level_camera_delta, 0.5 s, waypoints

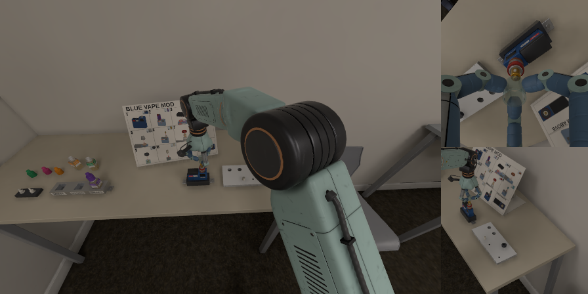R -77 503 450, 0 100 0, -41 1 91, 21, tips 0 -19 132, 16 9 132, -15 9 131. Camera 1498, 0 69 73, 100 0 0

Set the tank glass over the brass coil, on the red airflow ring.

R499507501500500500485t500506497i492494495m507496496
